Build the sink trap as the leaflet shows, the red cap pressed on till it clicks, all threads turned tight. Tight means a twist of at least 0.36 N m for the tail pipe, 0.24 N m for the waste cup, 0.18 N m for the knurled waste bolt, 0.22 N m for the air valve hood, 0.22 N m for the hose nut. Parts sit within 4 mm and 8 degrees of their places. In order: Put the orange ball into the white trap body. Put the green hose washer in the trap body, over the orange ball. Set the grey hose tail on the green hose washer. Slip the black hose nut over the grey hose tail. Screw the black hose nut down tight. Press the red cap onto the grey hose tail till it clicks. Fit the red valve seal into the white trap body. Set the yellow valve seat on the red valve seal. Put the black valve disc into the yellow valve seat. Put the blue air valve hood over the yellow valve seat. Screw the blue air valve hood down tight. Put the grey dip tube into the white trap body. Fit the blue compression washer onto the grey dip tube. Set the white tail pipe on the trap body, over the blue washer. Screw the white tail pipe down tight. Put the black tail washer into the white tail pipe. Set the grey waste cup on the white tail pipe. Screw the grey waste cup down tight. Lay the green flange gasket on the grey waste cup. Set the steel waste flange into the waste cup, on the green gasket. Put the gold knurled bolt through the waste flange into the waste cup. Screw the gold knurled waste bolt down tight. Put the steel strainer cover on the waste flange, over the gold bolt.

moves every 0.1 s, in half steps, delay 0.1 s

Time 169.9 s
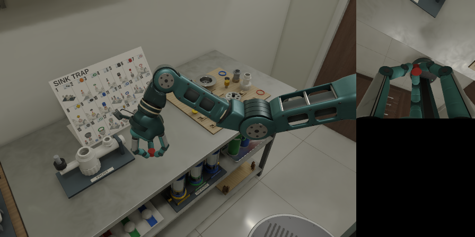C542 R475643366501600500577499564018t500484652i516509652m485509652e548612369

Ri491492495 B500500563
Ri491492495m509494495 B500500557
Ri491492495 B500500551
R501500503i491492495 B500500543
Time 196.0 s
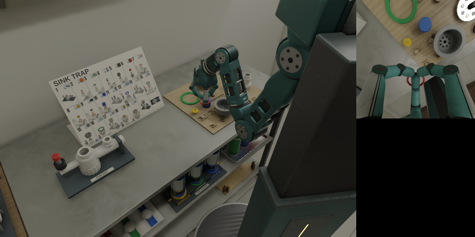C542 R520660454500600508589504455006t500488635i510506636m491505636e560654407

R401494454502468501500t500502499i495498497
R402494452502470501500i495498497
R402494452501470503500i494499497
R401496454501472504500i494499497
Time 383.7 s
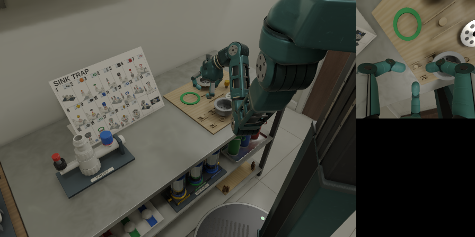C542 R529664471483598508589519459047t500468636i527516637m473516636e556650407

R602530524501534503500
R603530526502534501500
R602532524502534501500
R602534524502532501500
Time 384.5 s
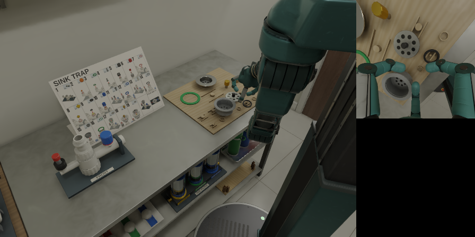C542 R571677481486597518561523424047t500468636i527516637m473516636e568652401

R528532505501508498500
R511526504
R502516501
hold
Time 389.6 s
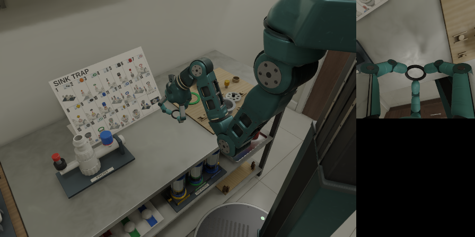C542 R492662431493600502598508482039t500472636i524514636m476514636e543655391

R412460447499476497500i497498499m503498498
R409460450499478497500t500502499i498498499m502499498
R408466454499480497500i498498499
R404472453499482497500i498498499m502499499
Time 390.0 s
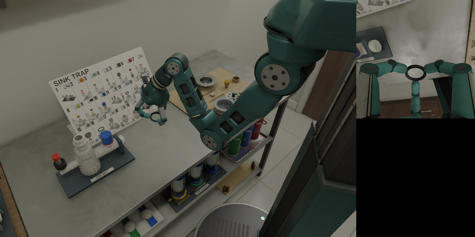C542 R473655420495600501600505499040t500472636i524514636m476514636e528650394

R404476453499482497500i497498499
R404478453499482497500i497497499m503498499
R404480453500484500500t500503499i496497498
R402482452500486500500i496497498m504498498
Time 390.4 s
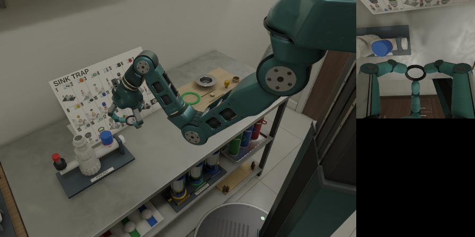C542 R452650410499600500599501512040t500472636i524514636m476514636e512642394

R402482452500488500500i496497498
R401484454500488500500i496497498
R403488455500488500500i496497498
R411492457500488500500
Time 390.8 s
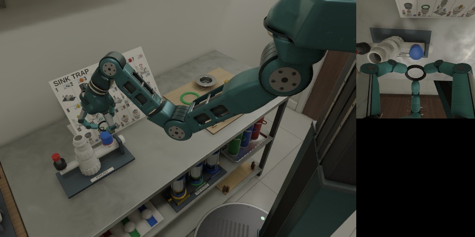C542 R431646399500600500598500522039t500472636i524514636m476514636e498632390

R422494463502490501500
R436500470501492503500
R451508477499494502500
R472516489
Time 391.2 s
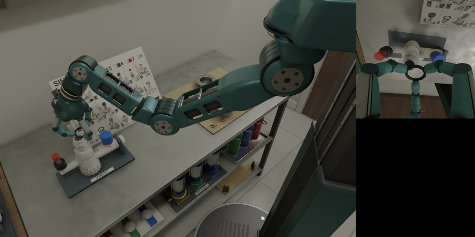C542 R415646392501600500596499529039t500472636i524514636m476514636e488622386

R488520498
R499516502i497497499m503498499
Rt500502499i498498499m502499499
Ri498498499
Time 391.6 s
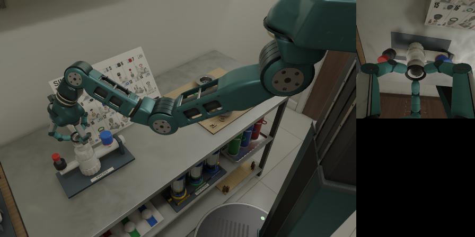C542 R413649391501600500596500529039t500472636i524514636m476514636e487620385

Ri498498499
Ri498498499
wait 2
R500500500
R501504498
R501506498499500502500
R500508500
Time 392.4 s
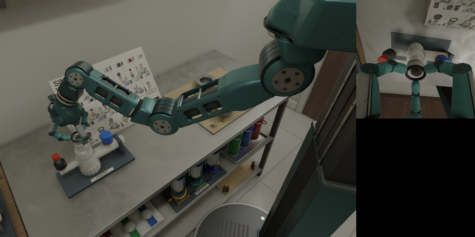C542 R413649391500600500596500529040t500472636i524514636m476514636e488621385

R500506500
R500508500
R500508500
R500510500
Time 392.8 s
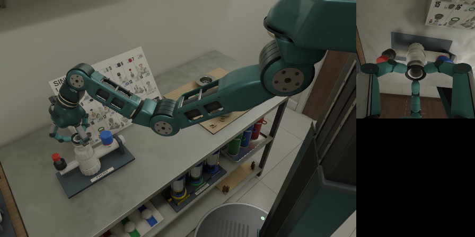C542 R413651391499600500596501529040t500472636i524514636m476514636e488622385

R500512500
R501514498i497497499
R501514498i497497498m503498498
R501510498i496497498
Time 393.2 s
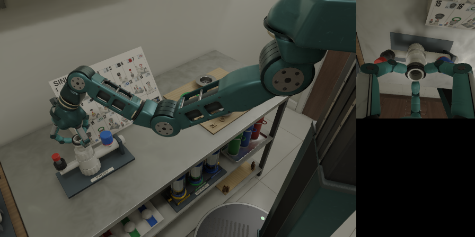C542 R413653391499600500596501529040t500472636i524514636m476514636e489623385

R501506498t500503499i496496498
R500506500i496496498
Ri496496499
Ri496496498
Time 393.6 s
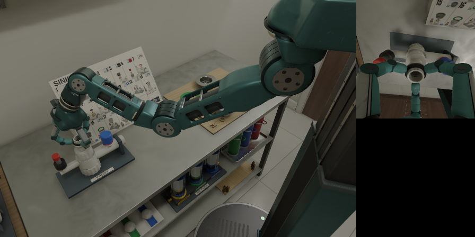C542 R413654391499600499596501529040t500471636i525514636m477514635e489623385

Ri496496498
Ri496496498
Ri496496498
R500500500i496496498m502499501
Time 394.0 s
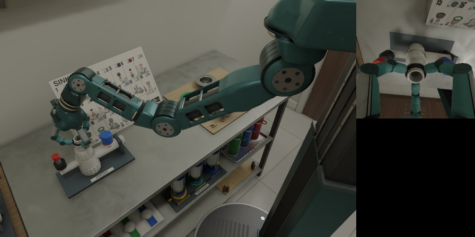C542 R413654391499600499596501529040t500471636i525514636m477514634e489623385

Ri496496498
Ri496496498
Ri496496498
Rt500502499i497498499
Rt500501500i499500500m501500500
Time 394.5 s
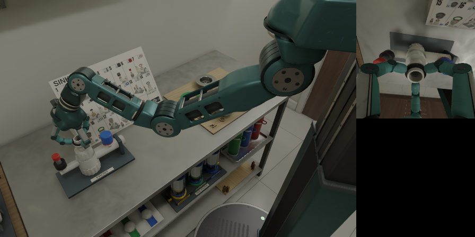C542 R413654391499600499596501529040t500472636i524514636m476514635e489623385

Rt500499500i501500500m499500500
Rt500498500i501501500m498501500
Rt500498499i502501499m497502500
Rt500497500i502501500m497502501
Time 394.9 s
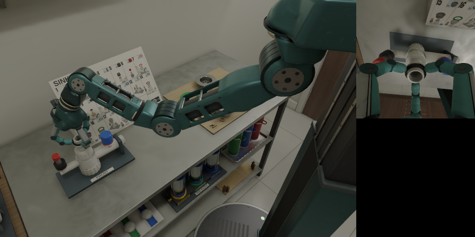C542 R413654391500600499596500529043t500470636i526515637m476514635e489623385

Rt500498501i502501500
Ri502501501m498501501
Rm499501501
hold
Rm499501501
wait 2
R500480500t500497504i504502506m496502506
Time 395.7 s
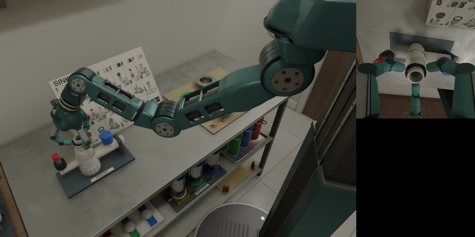C542 R413654391499600500596501529049t500467637i528516637m472516637e489623385

R502460501t500491511i506503511m494503511
R515444513500502500500t500485514i509505512m491505512
R532440530501506498500t500482510i515508509m485508509
R553448550500512500500t500485504i517510505m483510505
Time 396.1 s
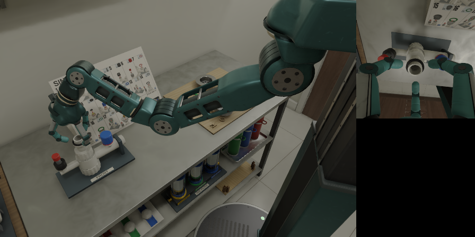C542 R414647392499600500596501529065t500458648i535520648m465520647e488621385

R569464565500516500500t500487501i515508502m485509502
R579484573501518498500
R580494576501520498500t500494500m496502500
R581502574501520498500
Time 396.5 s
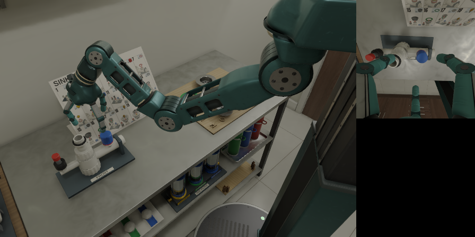C542 R427638404499600500598501518104t500440653i553530653m447530652e492625392

R581508574501520498500t500499500
R581514574499522497500
R581518572499524497500
R583522568501524498500
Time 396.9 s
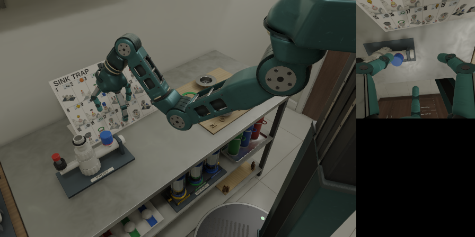C542 R445640420499600500600501503108t500438652i554531652m446531652e502631400

R583528566501522498500
R585532560501522498500
R586534557501524498500
R590536553501524498500
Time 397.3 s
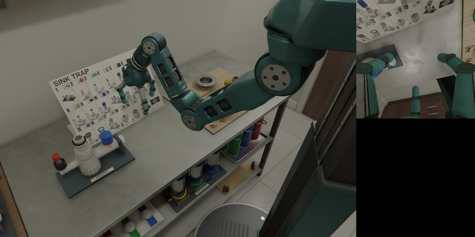C542 R463645434500600500599500486108t500438652i554531652m446531652e514638405

R591536550500524500500
R593534544500526500500
R596532541501526498500
R597532539501528498500
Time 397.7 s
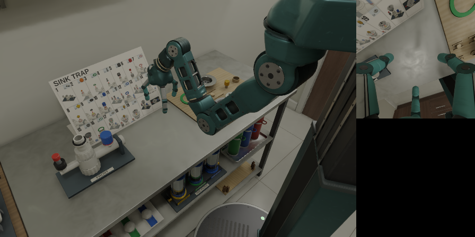C542 R482653445499600500595501467108t500438652i554531652m446531652e528645406

R597532539501528498500
R599530540501528498500
R599528538501530498500
R598528535501530498500
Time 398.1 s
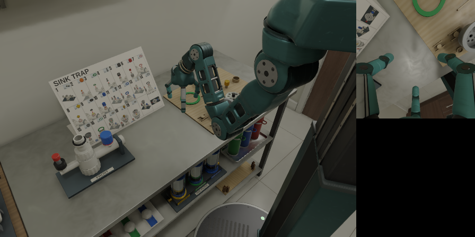C542 R503660454500600500586500449108t500438652i554531652m446531652e540650404

R598528535501530498500
R600528536501530498500
R598528535501532498500
R593526531500530500500
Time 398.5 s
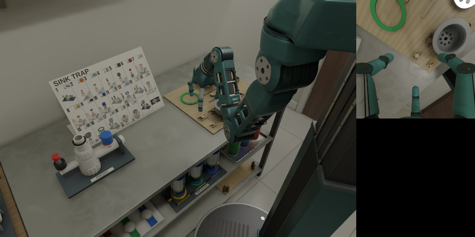C542 R525666461500600500572500430108t500438652i554531652m446531652e549652402

R585524529500526500500
R570520524501522498500
R557518519501518498500
R538516513501512498500
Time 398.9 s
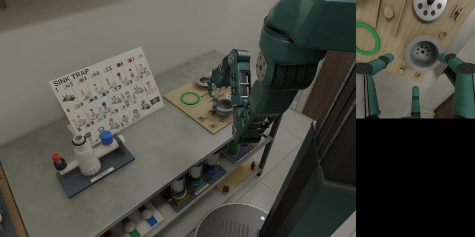C542 R543671467500600499557500418108t500438652i554531652m446531652e556653401

R519516506501506498500
R508510503
hold
hold
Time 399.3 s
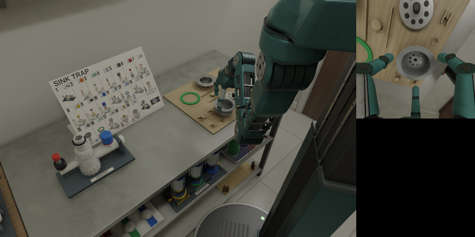C542 R549674469501600500552499414108t500438652i554531652m446531652e557653400

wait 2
R499506502
R499510502501500503500
R500514500
R500514500
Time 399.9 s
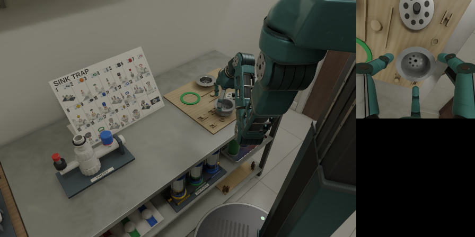C542 R549675470500600500552500414108t500438652i554531652m446531652e557653399

R500514500
R500512500
R500508500
R500506500
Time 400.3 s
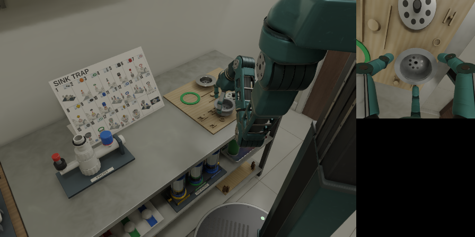C542 R549678470500600500552500414108t500438652i554531652m446531652e557654398

hold
hold
hold
Rt500505500i496497500m505497500
hold
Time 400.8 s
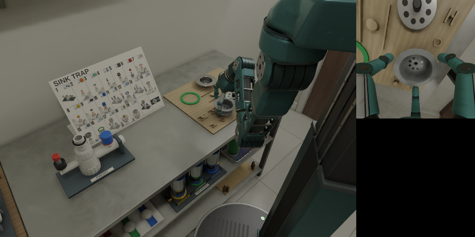C542 R549679470500600500552500414108t500438652i554531652m446531652e557654397

Ri496497500m505497500
Rt500502500i496497500m505497500
Ri496497500m505497500
Rt500498500i500500501m500500501
Rt500501500i496497500m504498500
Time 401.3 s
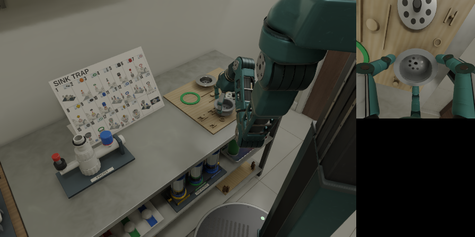C542 R549679470500600500552500414097t500442653i550529653m452528652e557654397

Rt500504500i492495500m508495500
Rt500505500
Rt500505500i491495499m508495499
hold
hold
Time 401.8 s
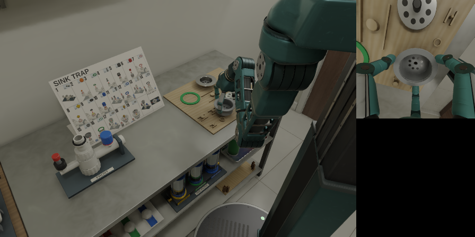C542 R549679470500600500552500414095t500443653i548528653m453527653e557654397

Rt500505500
R498494499
R496486499
R489480501500496500500
